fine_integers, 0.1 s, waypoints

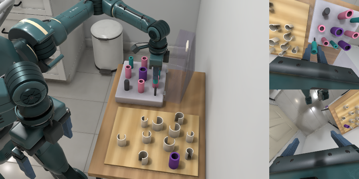R 404 -103 442, 0 0 -100, 0 100 0, 110. L 352 499 165, 0 0 -100, -38 92 0, 20. Base. Camera 765 -342 1040, -36 59 -72, 86 52 0
40387,-10321,44249,29,31411,11,11000,35221,49909,16537,6089,-30780,-56,1994,0,0,0

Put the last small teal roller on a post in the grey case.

40398,-10340,44245,36,31408,3,11000,35194,50246,16092,6008,-30878,-98,1011,-23,5,3
